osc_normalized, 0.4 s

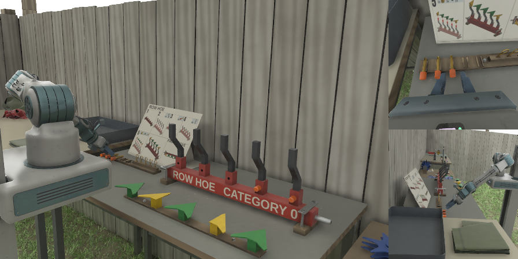R 579 460 55, 70 -2 -71, -2 -100 1, 35. Base. Camera -414 -930 552, 75 63 -22, 65 -76 2

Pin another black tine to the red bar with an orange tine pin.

[0.100, 0.019, -0.177, 0.000, 0.000, -0.014, 0.36, 0.000, 0.000, 0.000]
